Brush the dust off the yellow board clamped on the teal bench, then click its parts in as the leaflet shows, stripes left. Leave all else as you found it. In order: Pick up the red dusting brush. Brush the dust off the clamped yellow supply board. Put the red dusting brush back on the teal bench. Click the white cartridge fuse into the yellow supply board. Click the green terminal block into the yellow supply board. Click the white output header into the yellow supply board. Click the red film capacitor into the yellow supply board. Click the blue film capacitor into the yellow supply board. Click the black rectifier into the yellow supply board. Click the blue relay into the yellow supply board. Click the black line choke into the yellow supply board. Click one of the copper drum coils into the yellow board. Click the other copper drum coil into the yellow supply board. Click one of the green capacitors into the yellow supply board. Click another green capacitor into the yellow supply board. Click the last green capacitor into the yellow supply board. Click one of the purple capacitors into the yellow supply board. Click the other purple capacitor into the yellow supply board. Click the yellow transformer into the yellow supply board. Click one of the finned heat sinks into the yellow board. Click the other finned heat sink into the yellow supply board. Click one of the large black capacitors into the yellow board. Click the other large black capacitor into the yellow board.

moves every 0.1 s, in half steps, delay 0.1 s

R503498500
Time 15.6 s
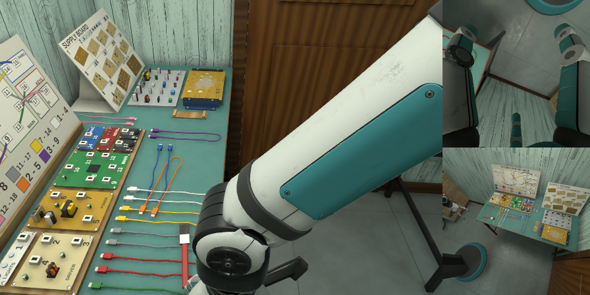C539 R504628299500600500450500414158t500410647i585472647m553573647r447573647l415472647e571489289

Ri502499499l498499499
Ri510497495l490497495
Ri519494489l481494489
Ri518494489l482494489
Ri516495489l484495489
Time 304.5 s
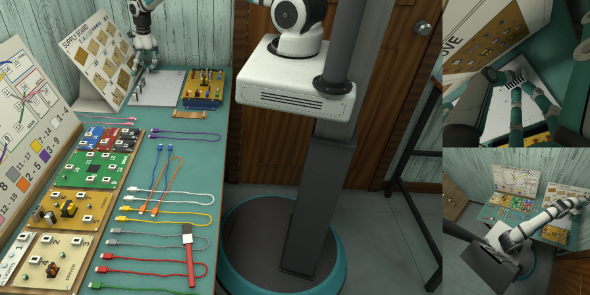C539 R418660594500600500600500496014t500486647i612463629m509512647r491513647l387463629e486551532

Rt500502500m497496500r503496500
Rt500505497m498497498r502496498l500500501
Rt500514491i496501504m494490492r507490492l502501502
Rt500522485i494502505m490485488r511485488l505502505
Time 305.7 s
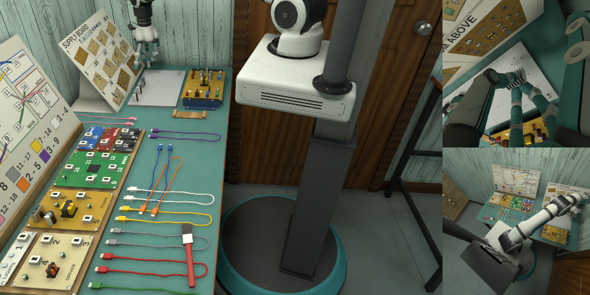C539 R424649589501600500600499496009t500489646i597468641m507511646r493511646l402468640e489535530

R589488439499500494500
R601494432500500493500t500521486i497501502m490483488l505502502
R609498425500502493500i497501501r510483487l504502502
R612500423498502492500
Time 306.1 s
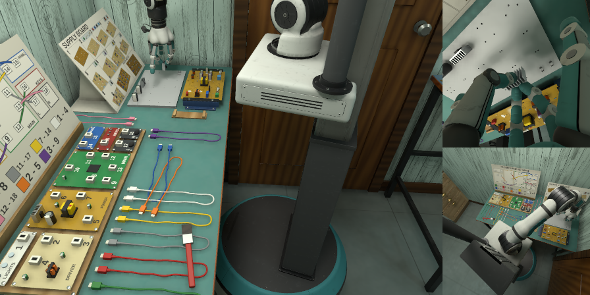C539 R445648575505600501600495495009t500488646i592470644m507511646r493511646l409470644e497515524

R607504426498502492500
R599508431498500492500i499501500l502500501
R579516445499500494500
R549526466500502496500
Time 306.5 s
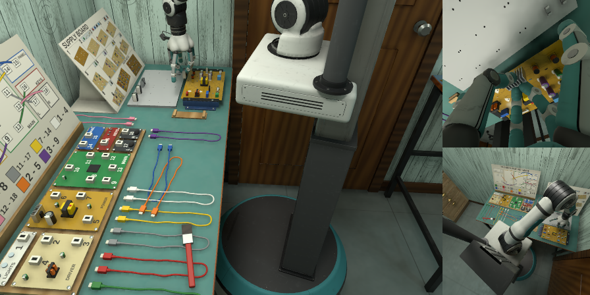C539 R466650561509600500599491494009t500488646i589471645m507510646r493511646l411471645e503505519

R523524484
R509512495499500498500
hold
R502498499
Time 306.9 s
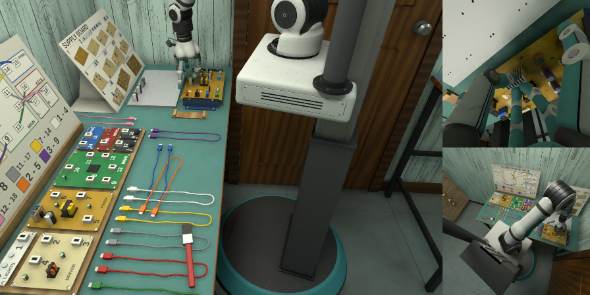C539 R469653559511599500599489494009t500488646i589471645m507510646r493511646l411471645e503506520

hold
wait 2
R504500500498496504500m491483487r510482487
R505502501496494509500
R505502501
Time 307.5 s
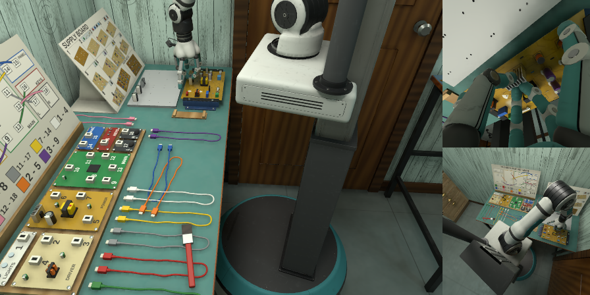C539 R469654559509600499600491496008t500488646i589471645m507510646r493511646l411471645e504506521

R503502501
R501504497
R501506497
hold
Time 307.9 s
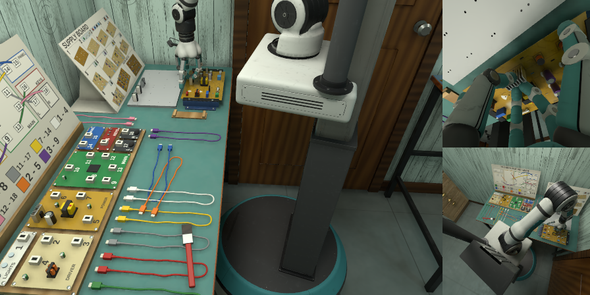C539 R469654559507600498600493497008t500488646i589471645m507510645r493510646l411471645e504506521

hold
hold
R503506498m491483488r508482488
hold
R501504497
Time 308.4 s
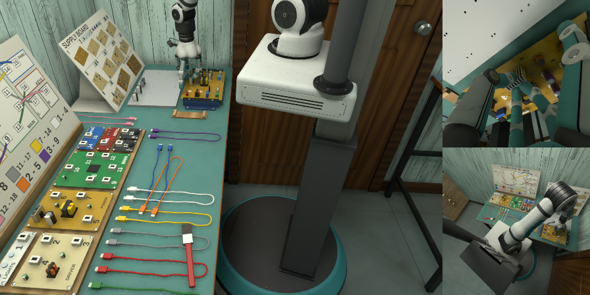C539 R469654559507600498600493497008t500488646i589471645m507510646r493510646l411471645e504506521

R502502499
R503502498
R504500495
R502498496
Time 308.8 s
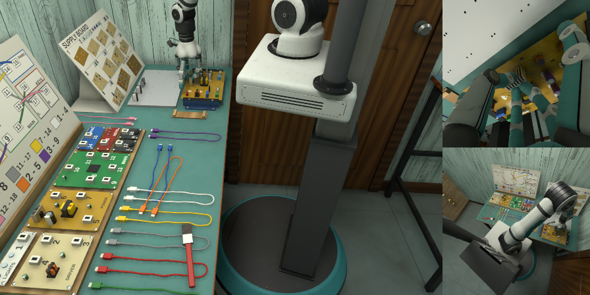C539 R469654559507600498600493497008t500488646i589471645m507510646r493510646l411471645e504506521

hold
R499498498
hold
R500500500
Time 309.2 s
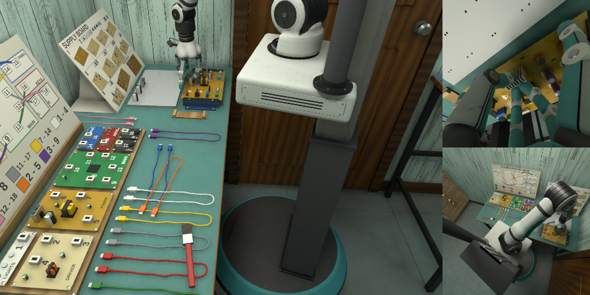C539 R469654559507600498600493497008t500488646i589471645m507510646r493510646l411471645e504506521

R500504500
R502506499
hold
R502504503
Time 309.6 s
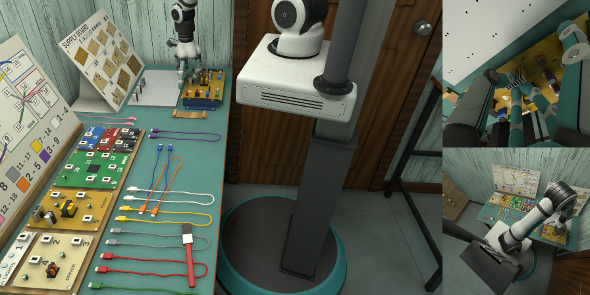C539 R469654559507600498600493497008t500488646i589471645m507510645r493510646l411471645e504506521

R500502504
R501500506m493482488
R503500505
R505498504
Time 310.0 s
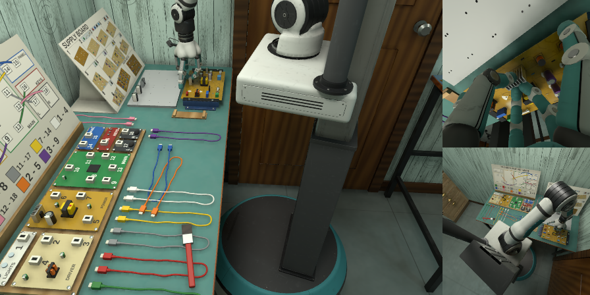C539 R469654559507600498600493497008t500488646i589471645m507510645r493510646l411471645e504506521

hold
hold
R503496498
R505498497
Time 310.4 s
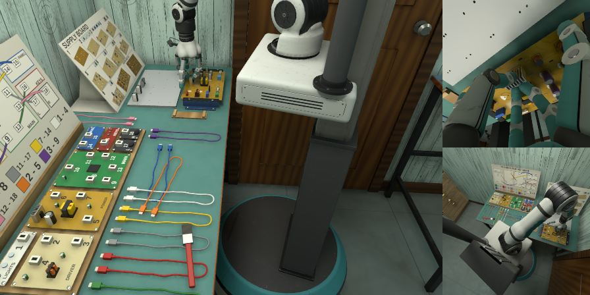C539 R470654560507600498600493497008t500488646i589471645m507510645r493510646l411471645e504506521

R503502498
R502504499
R502506499
hold
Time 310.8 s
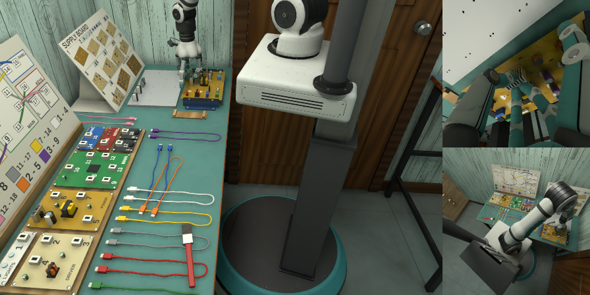C539 R470654559507600498600493497008t500488646i589471645m507510645r493510646l411471645e504506521

R501504497r507481487
R500502493
hold
R502500496
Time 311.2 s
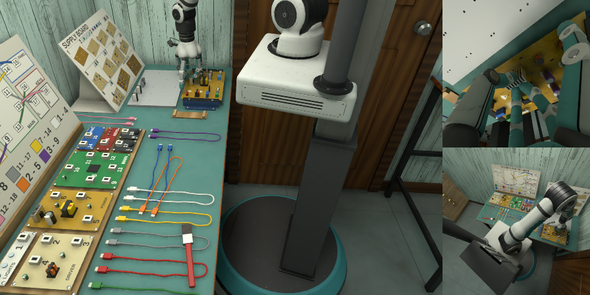C539 R470654559507600498600493497008t500488646i589471645m507510645r493510645l411471645e504506521

R501498495
hold
R502500496
R503504498
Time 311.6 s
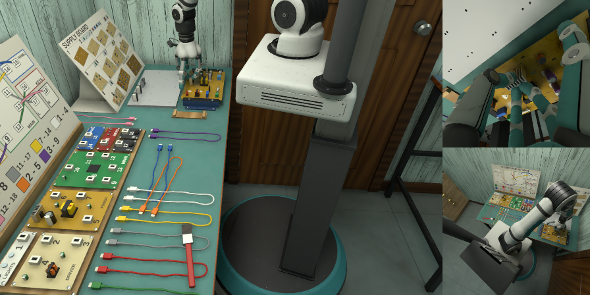C539 R470654558507600498600493497008t500488646i589471645m507510645r493510645l411471645e504505521

hold
R503506501
R503504501
R500502500
R497502499
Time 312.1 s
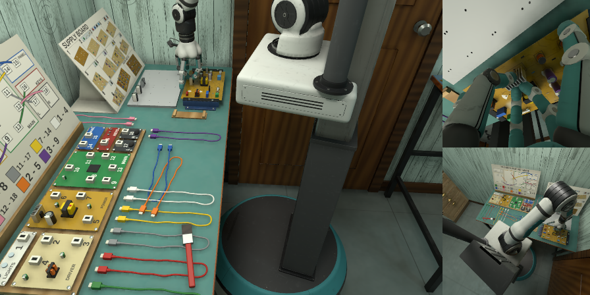C539 R470654558507600498600493497008t500488646i589471645m507510645r493510645l411471645e504505521

R498500501
R499498503
R498500501
R500498500
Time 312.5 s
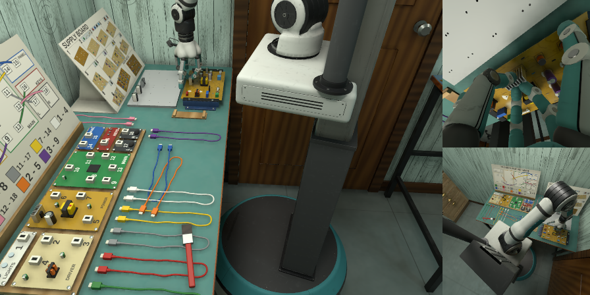C539 R469654559507600498600493497008t500488646i589471645m507510645r493510645l411471645e504506521

R501496502t500522485m494482489r507481488
R499498503
R501502502
R502504499
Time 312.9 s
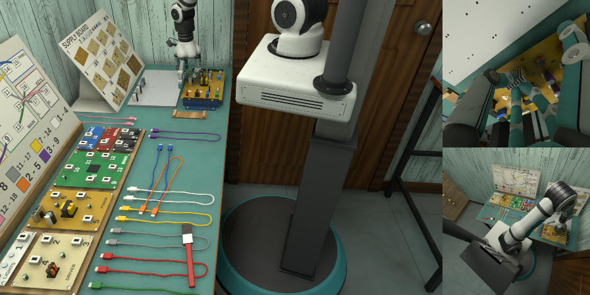C539 R469654559507600498600493497008t500488646i589471645m507510646r493510646l411471645e504506521

R502506499
hold
R503504498
R503502501
hold
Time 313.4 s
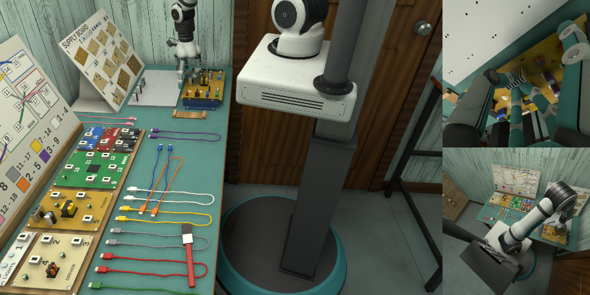C539 R469654559507600498600493497008t500488646i589471645m507510645r493510646l411471645e504506521

R503500501
R505498501
R507498503
R505496501
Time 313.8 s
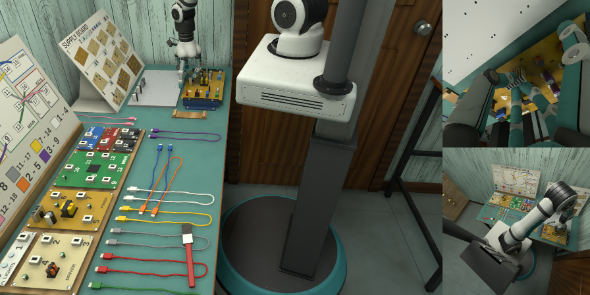C539 R469654560507600498600493497008t500488646i589471645m507510646r493510646l411471645e504506521

R504496500
R503500498
R503504498
R502504499
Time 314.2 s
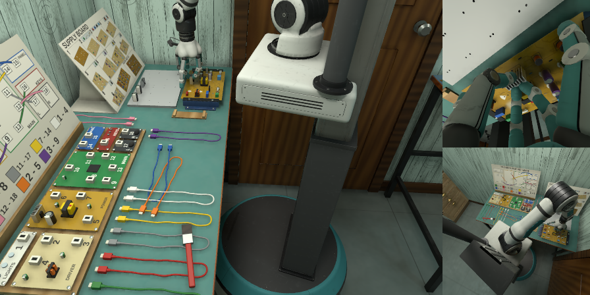C539 R470654560507600498600493497008t500488646i589471645m507510646r493510646l411471645e504506521

R502506499
R501506497
R500504496
R501502495
R502502496
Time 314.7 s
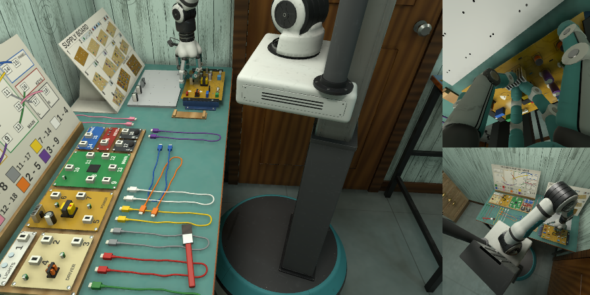C539 R470654559507600498600493497008t500488646i589471645m507510646r493510646l411471645e504506521

R502500496
R503498493
R505498492r506481488
R502498496
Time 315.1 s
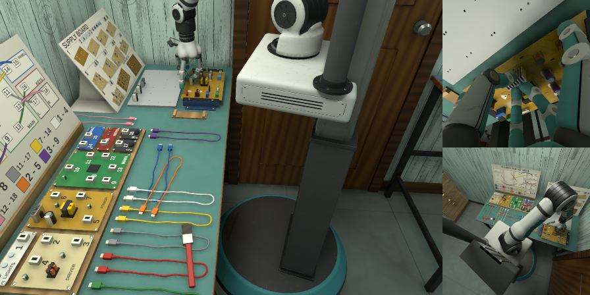C539 R470654558507600498600493497008t500488646i589471645m507510646r493510646l411471645e504505521

R499496498
R499498498
R502502499
R502504499
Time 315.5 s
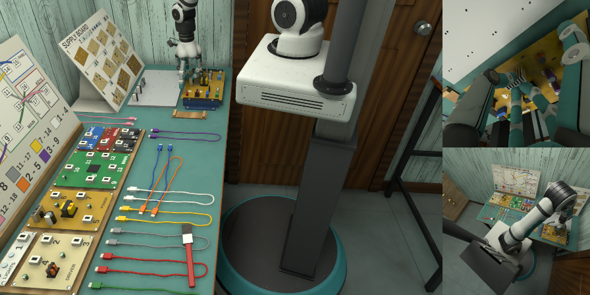C539 R470654558507600498600493497008t500488646i589471645m507510646r493510646l411471645e504505521

R502506499
R503506501
R501504502
R498502501
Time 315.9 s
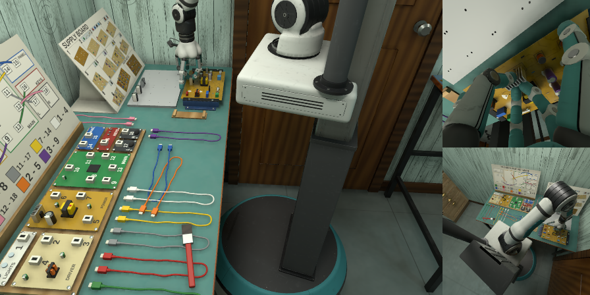C539 R470654558507600498600493497008t500488646i589471645m507510646r493510646l411471645e504506521

R498502501
R499502503
R499498503
hold
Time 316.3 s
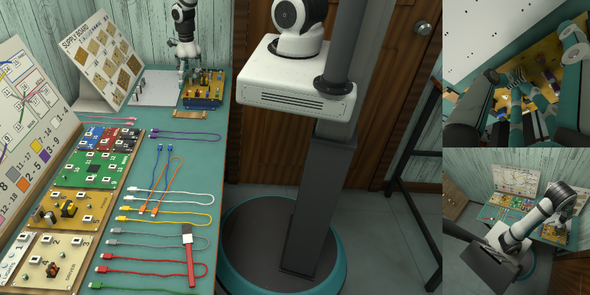C539 R469654559507600498600493497008t500488646i589471645m507510646r493510646l411471645e504506521

R501500502
R504496502
R505498501
R504502500
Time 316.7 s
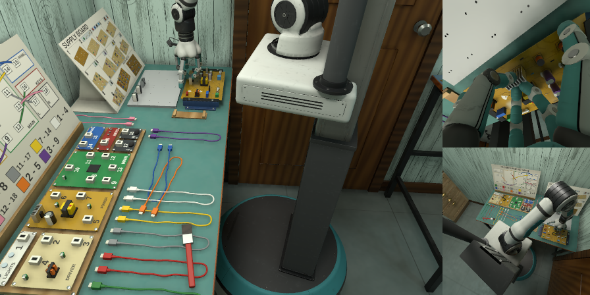C539 R469654559507600498600493497008t500488646i589471645m507510646r493510646l411471645e504506521

R502504499
R501504497
hold
R501504497
R500502496
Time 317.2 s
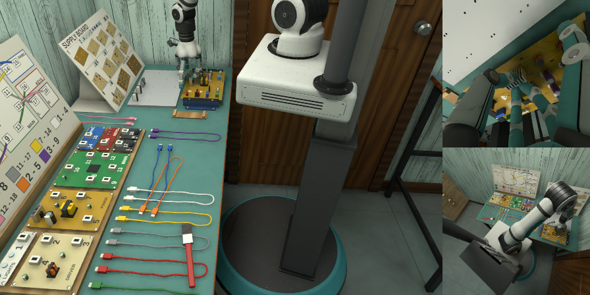C539 R469654559507600498600493497008t500488646i589471645m507510646r493510646l411471645e504506521

hold
R502500496
R503498498t500523484m495482489r505481488
hold
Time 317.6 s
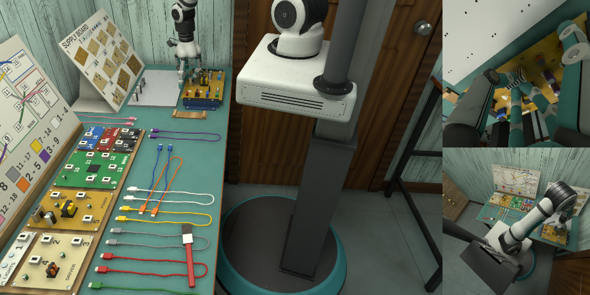C539 R469654559507600498600493497008t500488646i589471645m507510646r493510646l411471645e504506521

R503500498
R503504498
R502506499
R503504501
R502504499501500502500
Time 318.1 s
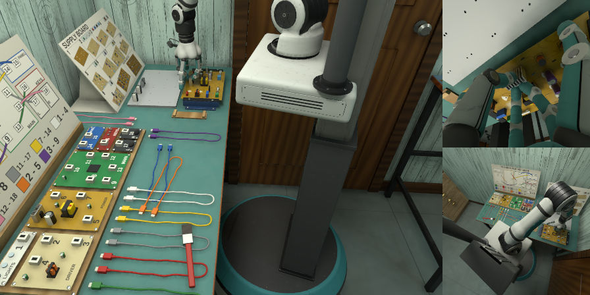C539 R469655559507600498600493497008t500488646i589471645m507510646r493510646l411471645e504506521

R502506499
R502508499500500504500
hold
R502510499502500503500
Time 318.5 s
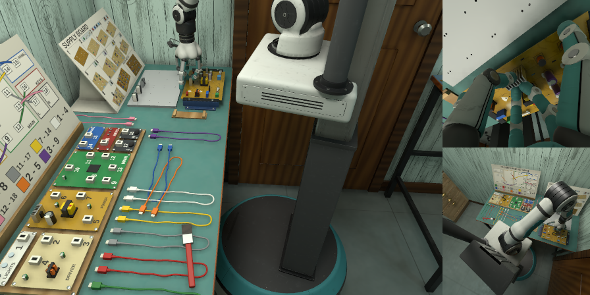C539 R469655559504600499600496497008t500488646i589471645m507510646r493510645l411471645e504506521

hold
R502512499
R502512499
R502514499502500499500
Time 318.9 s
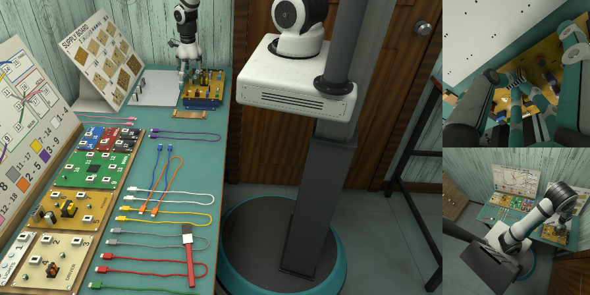C539 R470655559504600499600496496008t500488646i589471645m507510645r493510645l411471645e504506521

R500500500500500500500t500522484m489485488r511485488
hold
hold
hold
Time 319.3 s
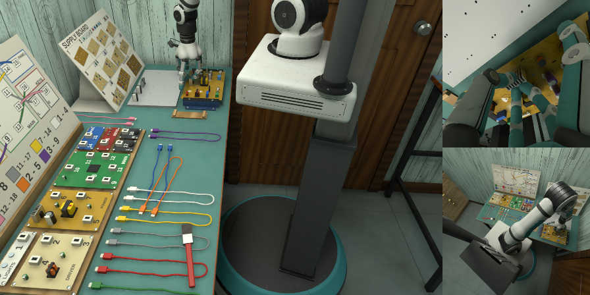C539 R469655559504600499600496496008t500488646i589471645m507510645r493510645l411471645e504506521

hold
hold
R502498499
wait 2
Rt500511493m494491494r506491494
Rt500499500m500499500r500499500
Rm500501500r500501500
Rm501501500r499501500
Rt500500499
Rt500499499i502499499m501501499r499501499l498500499
Rt500496500m503503500r497503500
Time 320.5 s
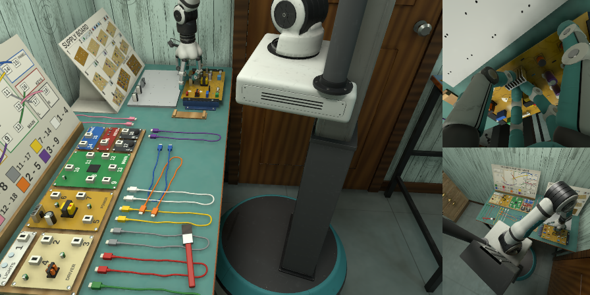C539 R469655559504600499600496496013t500485646i589471645m508512646r492512646l411471645e504505521

Rt500496500m503503500r497503500
Ri504499498l496498498
Ri511497494l488496493
R498488501i513496492m501501501r499501501l485495490
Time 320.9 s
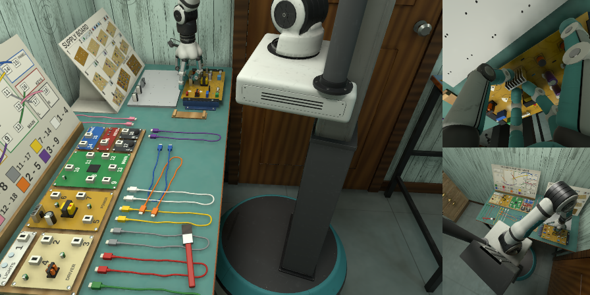C539 R469655559504600499600496496021t500481646i595469642m510515646r489515646l405469642e504505521

R494472501i515495490l486495490
R471466501t500499501i512496491l490497492
R437470503501500502500i508497493l493498494
R404478507i505498496l495499496
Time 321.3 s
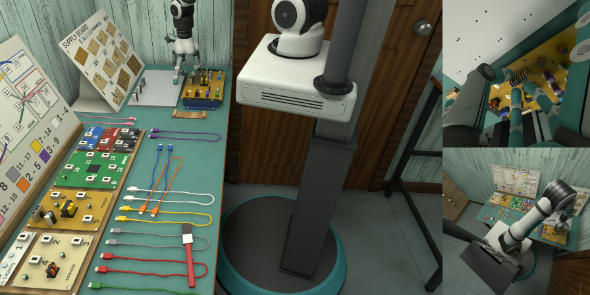C539 R462649559503600500600497497023t500480647i610464631m511516647r489516647l391464632e503504518

R383490508499500503500
R376498507500500504500l498499499
R376498507
R383502508500500504500
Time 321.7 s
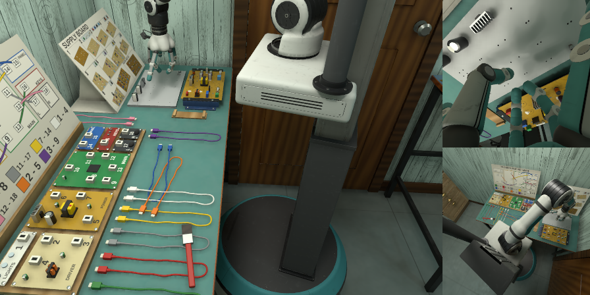C539 R435648561502600500600498497023t500480647i613463629m511516647r489516647l387463629e492514517

R396514506
R426526505l499500499
R462536502
R488530503
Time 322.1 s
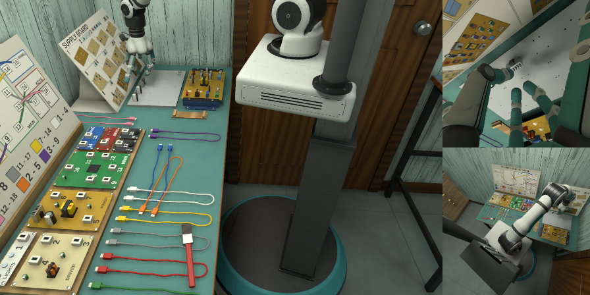C539 R418653562501600500600499497023t500480647i613463629m511516647r489516647l389464630e484527518

hold
R503500501
R503500498501500502500
hold
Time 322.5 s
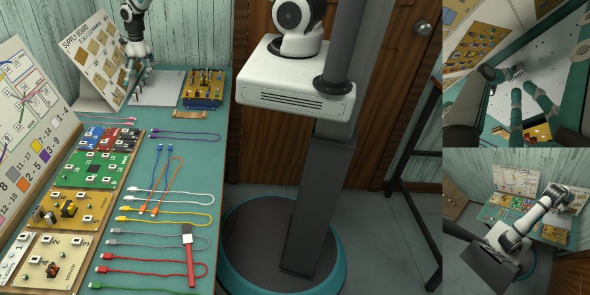C539 R418655562500600500600500497023t500480647i613463629m511516647r489516647l389464631e484528518

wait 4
R503496501
hold
R503498501
hold
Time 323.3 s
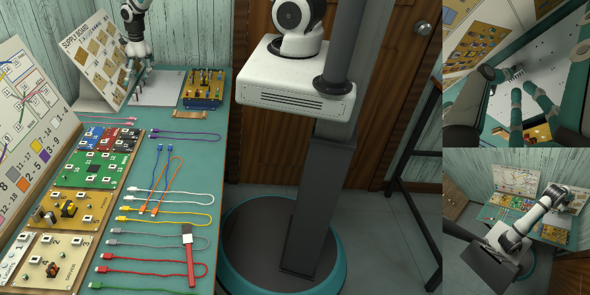C539 R418655563500600500600500497023t500480647i613463629m511516647r489516647l389464631e484528518

hold
R501508502
R500516500500502500500
R502520499
R502518499
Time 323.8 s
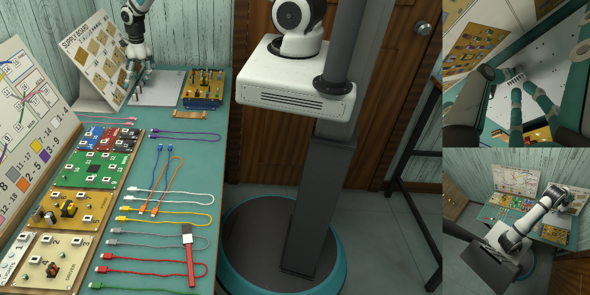C539 R418658563500600500600500496023t500480647i613463629m511516647r489516647l389464631e483530519

R502510499
hold
hold
Rt500502500m499498500r501499500
Rt500506500m497496500r503496500
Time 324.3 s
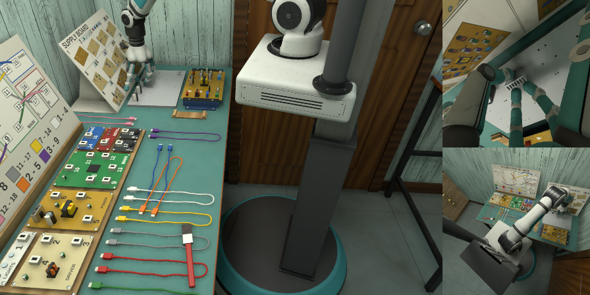C539 R418660563500600500600500496023t500481647i613463629m511515647r489516647l389464631e483531519

Rm497496500
Rt500506500m497495500r503496500
Rt500502500m497495500r503495500
R503500501t500500499m499499499
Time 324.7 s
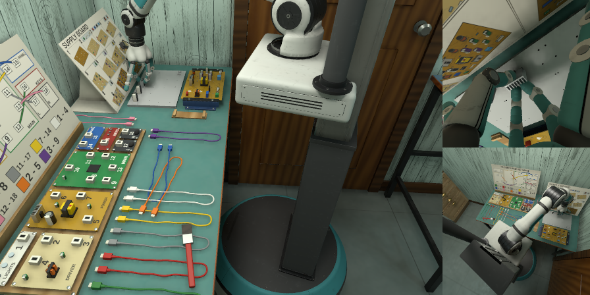C539 R418660563500600500600500496013t500486648i613463629m508512648r492512647l389464631e483531519

Rt500510494i499500501m495493495r504494495l500500499
Rt500519488i496501504m491488490r508489490l502501502
R502496499t500525484i493502506m488483487r511484487l505501504
R502478499i493502506l506502505
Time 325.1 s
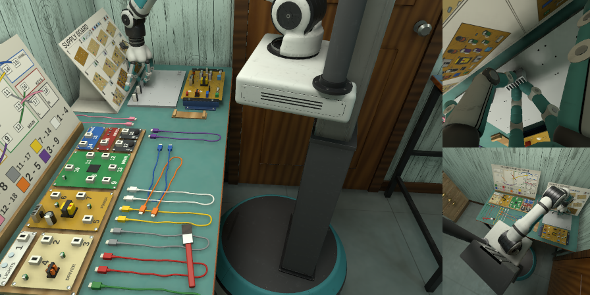C539 R418660563500600500600500496009t500488646i609464632m506510646r494510646l392465634e483531519

R504458500t500522485i494502505m490483488l506502505
R507440500500494500500i494502505l506502505
R513432499500484500500i494502505
R536442497498460501500
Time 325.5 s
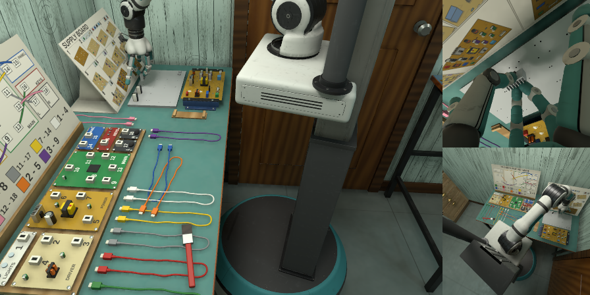C539 R419649563500600500600500501008t500488646i602467638m506510646r494510646l399467639e486523517

R558460495499436503500
R570478495499424503500
R571488494499420503500r509483488
R571496494498418501500
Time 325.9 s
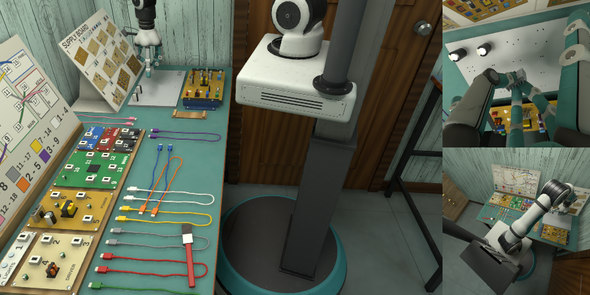C539 R433643562497600499585503552008t500488646i600467640m506510646r494510646l400467640e494511516

R570498495498418501500m491482488
R571498497497420502500
R572498496496420500500
R571498494497418499500
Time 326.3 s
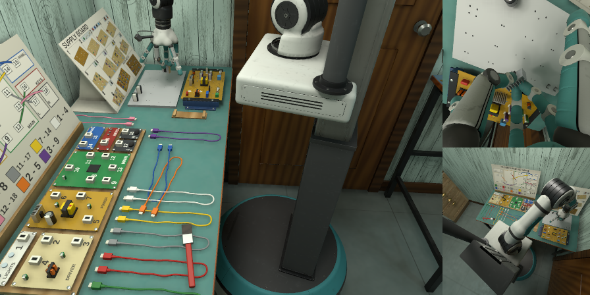C539 R448643561498600496540505592008t500488646i600467640m506510646r494510646l400467640e501505517

R571498494498418501500
R570498493497418499500
R571498494497418499500
R570500495497418499500
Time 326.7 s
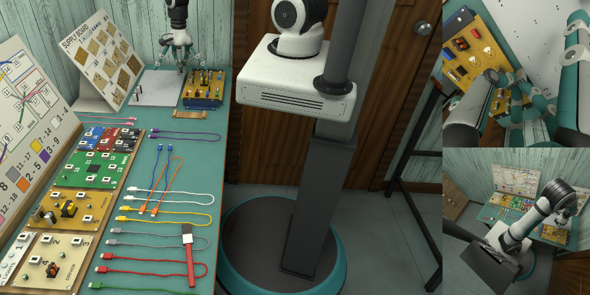C539 R463643559501600494479506598008t500488646i600467640m506510646r494510646l400467640e507501518

R571500494496418498500
R570498493498418497500m492481488r508483488
R569498494499418498500
R570502495499420498500
